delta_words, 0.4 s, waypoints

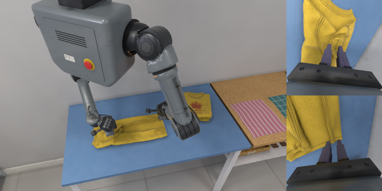R 69 1026 900, -9 86 50, -17 -51 85, 19. L -251 1019 782, -14 87 48, -25 -50 83, 19. Base. Camera 1895, -3 68 73, 100 4 0

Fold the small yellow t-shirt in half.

R right 1 near 1 tipaway 0 L right 1 tipaway 0 B500500500
